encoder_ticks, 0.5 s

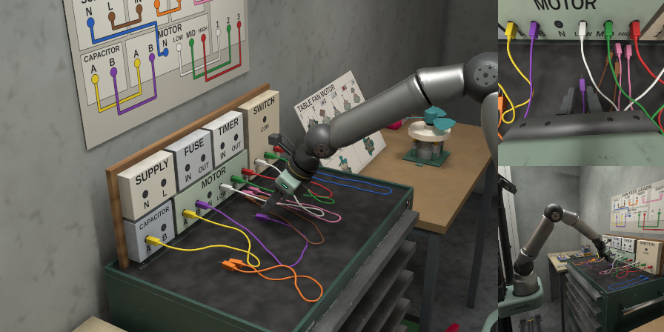R joints 44 31 49 104 -41 24 21, 657 -38 1012, 57 7 -82, 12 -99 0, 22. Torso joints 498. Camera -7 1069 1732, 49 -76 -43, -85 -53 -3
2543,2402,2606,3232,1581,2318,2281,22,498

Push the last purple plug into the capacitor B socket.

2481,2445,2536,3211,1539,2283,2313,22,498
